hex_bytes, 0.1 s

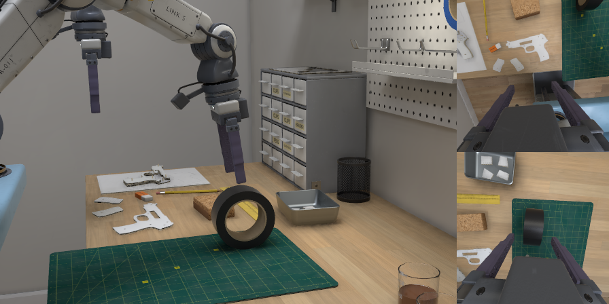R 6 257 1084, 13 99 3, 22 0 -97, 80. L -288 143 1249, 0 100 0, 23 0 -97, 80. Camera 409, 0 20 98, 100 2 0

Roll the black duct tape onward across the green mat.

7FE803867800800800136800800800800800800000
